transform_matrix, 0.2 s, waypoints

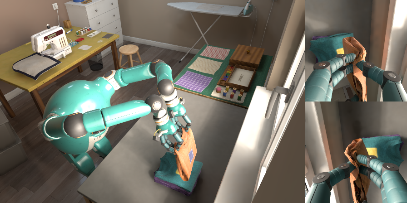R 652 -54 306, 42 0 -91, -91 0 -42, 0, tips 0 -8 143, 12 9 145, -12 10 145. L 642 65 307, 42 0 -91, 90 -6 42, 0, tips 0 8 142, 12 -8 145, -12 -7 145. Base. Camera 911 -620 1066, -42 66 -62, 86 50 -5
right matrix: 0.002 -0.909 0.417 0.652 -1.000 -0.003 -0.004 -0.054 0.005 -0.417 -0.909 0.306; gripper: 0.000; thumb: 0.000 -0.008 0.143; index: 0.012 0.009 0.145; middle: -0.012 0.010 0.145
left matrix: 0.059 0.904 0.424 0.642 0.998 -0.063 -0.005 0.065 0.023 0.423 -0.906 0.307; gripper: 0.000; thumb: 0.000 0.008 0.142; index: 0.012 -0.008 0.145; middle: -0.012 -0.007 0.145
base: 0.000 0.000 0.000

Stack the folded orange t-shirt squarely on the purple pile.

right matrix: -0.004 -0.896 0.444 0.674 -1.000 0.002 -0.004 -0.053 0.003 -0.444 -0.896 0.301; thumb: 0.000 0.008 0.135; index: 0.012 -0.004 0.139; middle: -0.012 -0.002 0.140
left matrix: 0.049 0.892 0.448 0.664 0.999 -0.053 -0.004 0.066 0.020 0.448 -0.894 0.303; thumb: 0.000 -0.007 0.135; index: 0.012 0.005 0.139; middle: -0.012 0.005 0.139
